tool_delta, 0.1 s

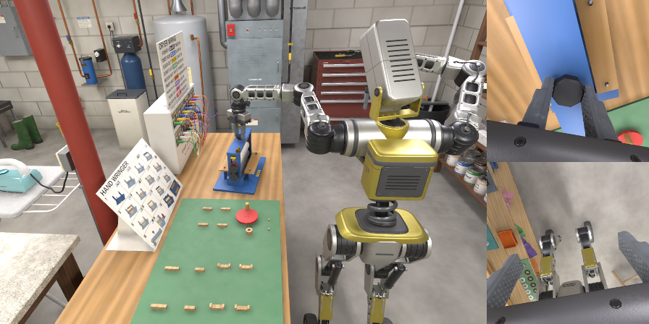R 577 472 1251, 0 100 0, 100 0 -8, 110. L -40 613 1304, 0 100 0, 73 0 -68, 32. Base. Camera 833, -2 50 86, 100 4 0

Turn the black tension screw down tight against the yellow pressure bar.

R500500500 L499501499499499553492 B500500500
